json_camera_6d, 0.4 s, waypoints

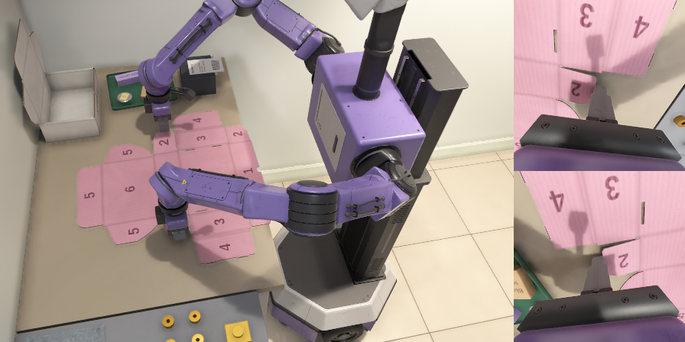R -282 -133 1424, -4 64 77, 22 76 -61, 0. L -195 161 1181, -3 65 76, 22 75 -63, 0. Base. Camera 1047, 4 -64 -77
{"right": {"position": [-0.282, -0.133, 1.424], "rotation": [0.974, -0.145, 0.174, 0.222, 0.758, -0.613], "gripper": 0.000}, "left": {"position": [-0.195, 0.161, 1.181], "rotation": [0.974, -0.148, 0.169, 0.222, 0.746, -0.628], "gripper": 0.000}, "base": [0.000, 0.000, 0.000]}

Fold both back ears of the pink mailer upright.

{"right": {"position": [-0.284, -0.135, 1.436], "rotation": [0.974, -0.145, 0.174, 0.222, 0.752, -0.621], "gripper": 0.000}, "left": {"position": [-0.194, 0.174, 1.181], "rotation": [0.975, -0.147, 0.168, 0.220, 0.753, -0.620], "gripper": 0.000}, "base": [0.000, 0.000, -0.001]}
